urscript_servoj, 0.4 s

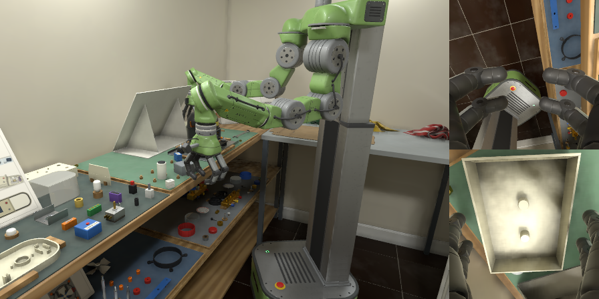R joints 35 27 43 37 129 136 -33, 535 -509 881, 0 0 -100, -60 80 0, 126, tips 19 -74 147, 18 74 147, -18 74 147, -18 -74 146. L joints 26 -5 77 37 127 141 -125, 496 389 883, 1 -2 -100, 71 -71 2, 35, tips 18 26 131, 18 -25 131, -18 -26 131, -18 25 130. Torso joints 668. Base. Camera 525 1252 1248, -10 -95 -29, -100 9 2
servoj([0.6026, 0.4738, 0.7457, 0.6451, 2.2474, 2.3778, -0.5713]) # right
rq_move(0) # right
set_thumb([0.019, -0.074, 0.147]) # right
set_index([0.018, 0.074, 0.147]) # right
set_middle([-0.018, 0.074, 0.147]) # right
set_ring([-0.018, -0.074, 0.146]) # right
servoj([0.4498, -0.0946, 1.3507, 0.6531, 2.2215, 2.4535, -2.1765]) # left
rq_move(184) # left
set_thumb([0.018, 0.026, 0.131]) # left
set_index([0.018, -0.025, 0.131]) # left
set_middle([-0.018, -0.026, 0.131]) # left
set_ring([-0.018, 0.025, 0.130]) # left
set_torso([0.668])
set_base([0.000, 0.000, 0.0000])

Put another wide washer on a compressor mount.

servoj([0.6009, 0.4767, 0.6931, 0.6619, 2.2871, 2.3184, -0.5435]) # right
set_thumb([0.019, -0.075, 0.146]) # right
set_index([0.018, 0.075, 0.147]) # right
servoj([0.4501, -0.0957, 1.3517, 0.6534, 2.2213, 2.4539, -2.1771]) # left
rq_move(183) # left
set_middle([-0.018, -0.026, 0.130]) # left
set_ring([-0.018, 0.025, 0.131]) # left
set_base([0.000, 0.000, 0.0001])
